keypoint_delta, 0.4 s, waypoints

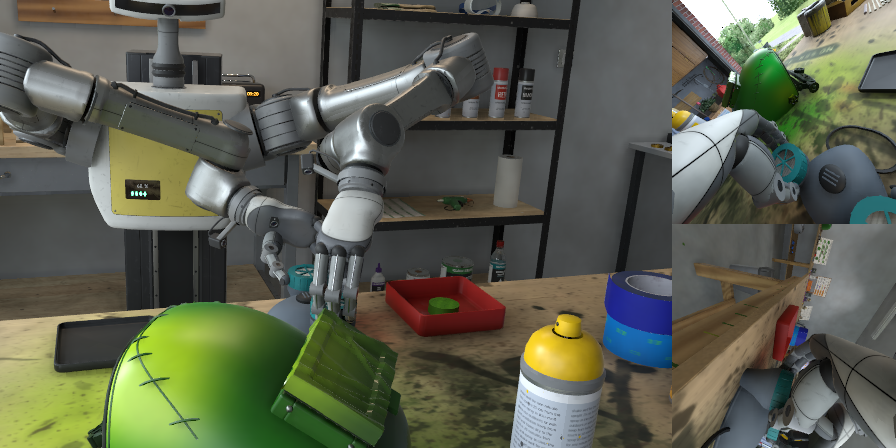R -24 369 984, 29 42 -86, 95 0 32, 53, tips 13 16 134, 25 85 135, 7 85 135, -11 79 131. L 16 359 864, 1 100 0, 22 0 98, 51, tips 13 -18 134, 25 -86 135, 6 -85 135, -11 -79 131. Camera 433, 1 28 96, 100 -5 0

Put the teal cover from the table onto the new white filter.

R499500499515500506487500496t500522496i499486498m500491498r500500500 L501502500525501466469501534t499474494i498516497m500510498r500500500
